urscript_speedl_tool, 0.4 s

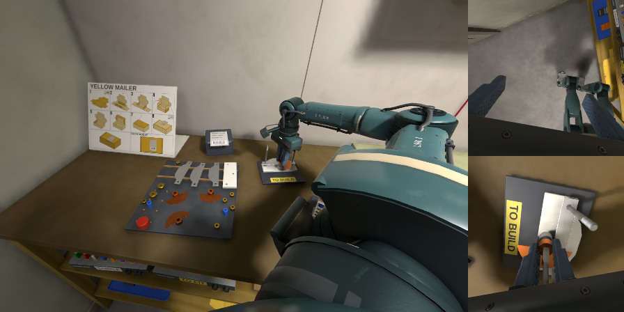R 183 437 553, 0 100 0, -44 0 90, 18. L -559 137 -150, 0 100 0, 67 0 74, 110. Base. Head -48 37. Camera 496, 0 60 80, 100 0 0

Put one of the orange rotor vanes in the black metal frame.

speedl(in_tool([0.000, 0.000, 0.022, 0.00, 0.00, 0.00]), a=5) # right
rq_move(232) # right
speedl(in_tool([0.000, 0.000, 0.000, 0.00, 0.00, 0.00]), a=5) # left
rq_move(0) # left
set_base([0.000, 0.000, 0.000])
set_head([0.00, 0.00])
